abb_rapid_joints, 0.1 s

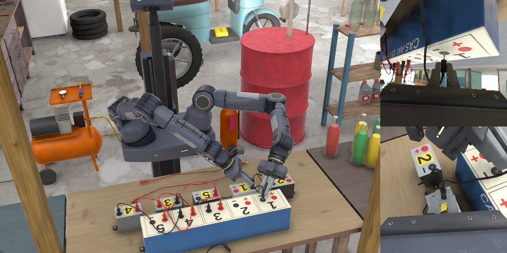R joints -27 71 15 73 -5 14 -41, 522 275 122, 22 67 -71, 95 -31 1, 11. L joints 63 74 81 81 -58 43 -43, 640 290 157, 59 -57 -57, 70 71 0, 11. Torso joints 548. Base. Camera 1856 -227 1282, -83 16 -53, 22 97 -5
T_ROB_R: MoveAbsJ [-27.3,70.6,15.2,72.8,-4.9,14.1,-40.8], vmax, fine, tool0;
T_ROB_R: g_MoveTo 10.8;
T_ROB_L: MoveAbsJ [62.9,73.7,81.0,80.8,-58.2,43.1,-42.9], vmax, fine, tool0;
T_ROB_L: g_MoveTo 11.1;
Set_torso [547.9];
Set_base [0.0,0.0,0.0];

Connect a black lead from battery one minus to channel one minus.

T_ROB_R: MoveAbsJ [-26.9,71.7,15.3,72.5,-5.0,14.0,-41.0], vmax, fine, tool0;
T_ROB_R: g_MoveTo 0.1;
T_ROB_L: MoveAbsJ [63.0,74.4,80.3,80.6,-58.3,42.9,-43.4], vmax, fine, tool0;
T_ROB_L: g_MoveTo 0.1;
Set_base [-0.1,-0.1,0.0];
